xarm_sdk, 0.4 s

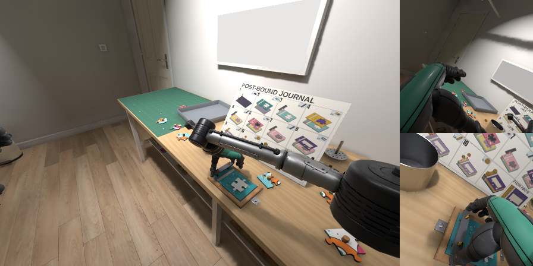R 638 -4 42, 1 3 -100, 65 -76 -1, 93, tips 14 -3 125, 22 101 125, 4 109 125, -13 106 121, -26 92 108. L 364 393 286, 69 -71 -14, -69 -60 -41, 96, tips 15 12 123, 21 -106 124, 4 -106 125, -13 -107 122, -28 -104 102. Base. Head 8 17. Camera 206 13 452, 85 13 -52, 13 -99 -3
right.set_servo_cartesian([638.3, -4.2, 41.6, -179.2, -1.6, 40.9])
right.set_gripper_position(826)
right.move_thumb(14.1, -3.0, 125.2)
right.move_index(21.5, 101.3, 125.1)
right.move_middle(3.7, 109.3, 125.1)
right.move_ring(-12.5, 105.6, 120.8)
right.move_little(-25.8, 92.3, 107.9)
left.set_servo_cartesian([363.8, 393.2, 286.0, -109.0, -64.3, -118.2])
left.set_gripper_position(850)
left.move_thumb(15.0, 12.0, 123.1)
left.move_index(21.1, -105.7, 124.2)
left.move_middle(4.0, -106.2, 125.3)
left.move_ring(-12.6, -106.9, 121.5)
left.move_little(-28.1, -104.4, 102.2)
base.move(0.0, 0.0, 0.0)
head.move(7.7, 16.9)

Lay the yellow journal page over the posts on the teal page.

right.set_servo_cartesian([623.1, -52.5, 92.2, -182.5, -4.0, 41.3])
right.set_gripper_position(831)
right.move_thumb(14.7, -5.9, 124.7)
right.move_index(21.5, 102.1, 125.2)
right.move_middle(3.7, 105.0, 125.1)
right.move_ring(-12.5, 104.8, 120.8)
right.move_little(-26.2, 96.9, 106.1)
left.set_servo_cartesian([363.5, 393.1, 286.0, -109.0, -64.3, -118.2])
base.move(0.1, 0.0, 0.0)
